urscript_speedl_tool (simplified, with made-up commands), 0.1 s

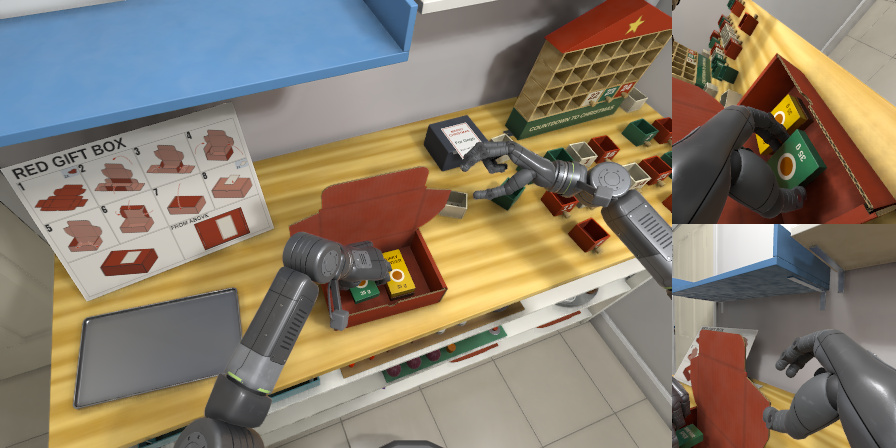R 273 574 495, -85 51 -11, -46 -64 61, 44, tips 15 17 124, 24 76 125, 6 76 125, -10 40 66, -22 39 59. L 65 739 360, -6 98 20, -96 0 -27, 50, tips 16 -14 124, 24 -79 125, 7 -78 126, -10 -43 56, -22 -42 51. Base. Camera 795, 1 83 56, 100 -2 0

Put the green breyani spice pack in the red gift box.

right: speedl(in_tool([0.006, 0.041, 0.008, -0.40, 0.21, 0.27]), a=5)
right: rq_move(138)
right: set_thumb([0.000, 0.000, 0.000])
right: set_index([0.000, 0.000, 0.000])
right: set_middle([0.000, 0.000, 0.000])
right: set_ring([0.000, 0.000, 0.000])
right: set_little([0.000, 0.000, 0.000])
left: speedl(in_tool([0.020, 0.006, 0.087, 0.00, 0.00, 0.00]), a=5)
left: rq_move(163)
left: set_thumb([0.000, 0.000, 0.000])
left: set_index([0.000, 0.000, 0.000])
left: set_middle([0.000, 0.000, 0.000])
left: set_ring([0.000, 0.000, 0.000])
left: set_little([0.000, 0.000, 0.000])
set_base([0.000, 0.000, 0.00])
